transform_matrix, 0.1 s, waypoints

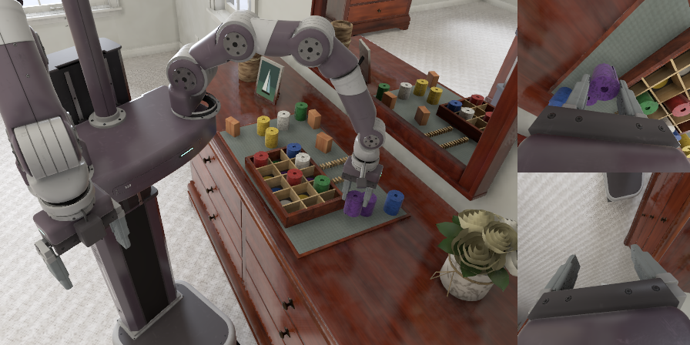R 320 -262 361, 0 0 -100, 0 100 0, 94. L 470 402 107, 1 0 -100, -97 -23 -1, 50. Base. Camera 761 -384 877, -48 58 -65, 76 65 2
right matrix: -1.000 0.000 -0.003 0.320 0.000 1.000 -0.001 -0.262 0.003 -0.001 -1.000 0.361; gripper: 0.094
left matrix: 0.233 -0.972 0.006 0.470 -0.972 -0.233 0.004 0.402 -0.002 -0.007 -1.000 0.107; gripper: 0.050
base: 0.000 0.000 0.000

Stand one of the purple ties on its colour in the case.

right matrix: -1.000 0.000 -0.001 0.319 0.000 1.000 0.000 -0.263 0.001 0.000 -1.000 0.361
left matrix: 0.233 -0.972 -0.003 0.412 -0.972 -0.233 0.002 0.407 -0.003 0.003 -1.000 0.151; gripper: 0.043
base: 0.000 0.000 -0.001
